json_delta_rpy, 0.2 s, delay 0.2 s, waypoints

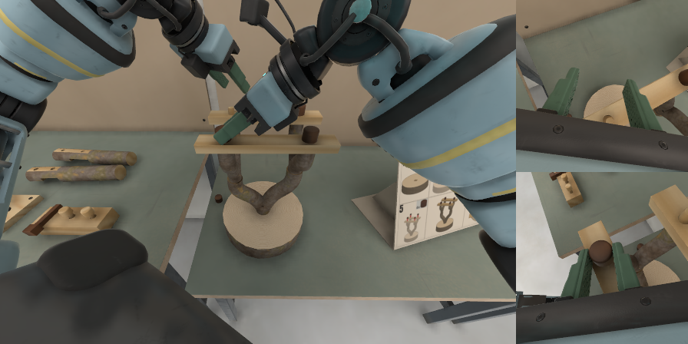R 420 214 361, -18 73 -66, 97 24 0, 26. L 554 291 393, 67 -9 -74, -14 -99 0, 54. Base. Head 29 42. Camera 215 40 504, 65 36 -67, 48 -87 0

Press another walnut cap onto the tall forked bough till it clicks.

{"right": {"position": {"x": 0.6, "y": -0.5, "z": -8.1}, "rotation": {"roll": -0.9, "pitch": 0.2, "yaw": -0.1}, "grip": 0.00}, "left": {"position": {"x": 0.1, "y": 0.1, "z": -0.1}, "rotation": {"roll": 0.1, "pitch": 0.1, "yaw": -0.1}}, "base": {"forward": -0.3, "left": 0.3, "turn_left": 0.0}, "head": {"pan": -0.2, "tilt": 0.1}}
